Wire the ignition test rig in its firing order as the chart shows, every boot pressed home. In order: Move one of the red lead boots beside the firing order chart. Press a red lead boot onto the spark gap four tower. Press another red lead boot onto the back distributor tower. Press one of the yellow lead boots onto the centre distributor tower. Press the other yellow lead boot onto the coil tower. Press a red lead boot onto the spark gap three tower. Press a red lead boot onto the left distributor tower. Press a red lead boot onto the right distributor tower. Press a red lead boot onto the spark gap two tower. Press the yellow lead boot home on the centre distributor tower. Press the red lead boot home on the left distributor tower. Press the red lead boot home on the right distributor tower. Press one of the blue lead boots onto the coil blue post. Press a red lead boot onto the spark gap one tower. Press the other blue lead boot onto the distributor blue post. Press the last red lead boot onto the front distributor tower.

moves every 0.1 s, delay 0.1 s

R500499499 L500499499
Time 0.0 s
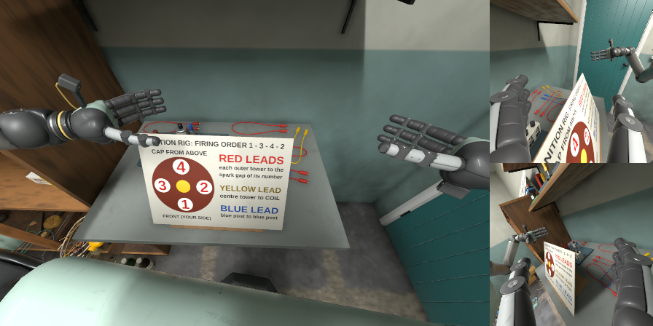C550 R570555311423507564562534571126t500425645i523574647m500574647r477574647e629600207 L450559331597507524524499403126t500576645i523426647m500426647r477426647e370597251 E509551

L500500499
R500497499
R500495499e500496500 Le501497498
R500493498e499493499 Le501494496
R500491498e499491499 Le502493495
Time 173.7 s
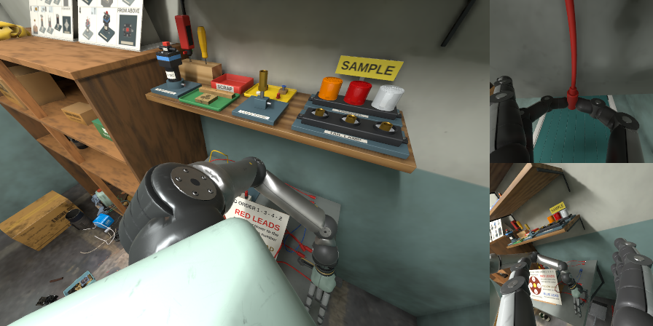C542 R606557223504507600594534494126t500425645i523574647m500574647r477574647e559602114 L575695287519594471568508573008t500515628i523410639m500489630r477411639e505601350 E561543

Lr500507504
L499499500499500500500
Lm500511494r500506503
Li500499499r500505503
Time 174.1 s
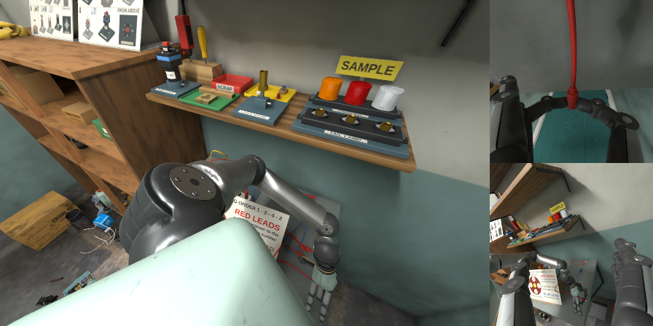C542 R606557223504507600594534494126t500425645i523574647m500574647r477574647e559602114 L575694288519594471568509573009t500515628i523412641m500489630r477418643e505600351 E561543

L499499499
L500497499499497501500
L501495499498493503500
L504493500496487506500
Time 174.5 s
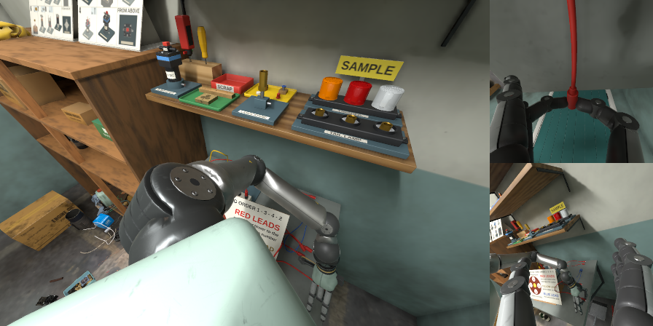C542 R606557223504507600594534494126t500425645i523574647m500574647r477574647e559602114 L575693287519594471566510575009t500515628i523415643m500489630r477422645e505601350 E561543

L506491500494481508500
L507489499493477510500
L507488499492476511500t500492495m500512493
L508487499492475511500t500490494m500515492
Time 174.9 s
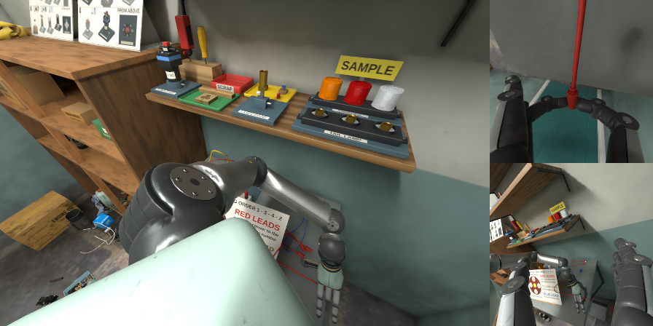C542 R606557223504507600594534494126t500425645i523574647m500574647r477574647e559602114 L578689287516593467539525589009t500515628i523415643m500489630r477422645e507601349 E561543

L508488499492475511500t500489492m500517489
L507488499492475511500t500487491m500520487e505499498
L507487499491475511500t500485490m500522486
L508487499492475511500t500484489m500524484
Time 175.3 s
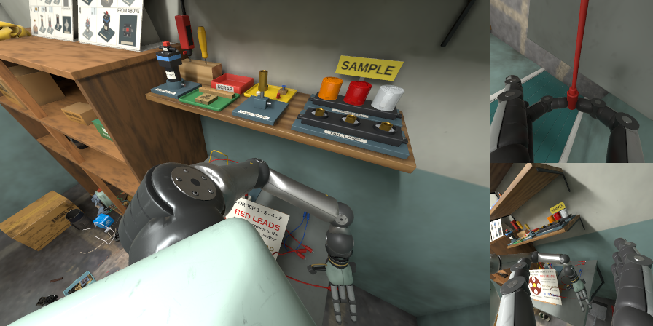C542 R606557223504507600594534494126t500425645i523574647m500574647r477574647e559602114 L581684286514591461500539592008t500515628i523415643m500489630r477422645e508602348 E561543

L507488499492476511500
L507489499492476511500t500483488m500525483
L505489500492475511500
L504490501491475512500
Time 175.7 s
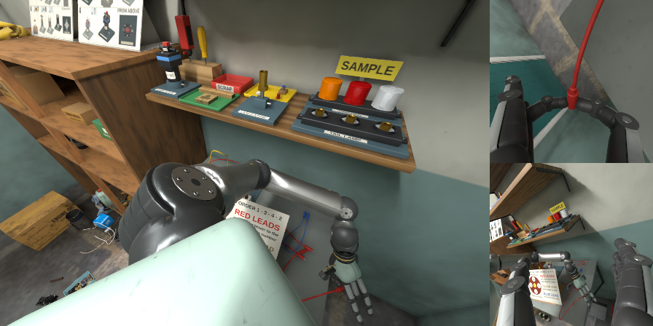C542 R606557223504507600594534494126t500425645i523574647m500574647r477574647e559603114 L585679285515588455460547579008t500515628i523415643m500489630r477422645e508603347 E561543

L503492502491476512500
L501493502491476513500t500484489m500523485r500501500
L501493502492476513500t500485490i500496498m500521487
L501494503492476513500t500489493i500498498m500516492r500503501
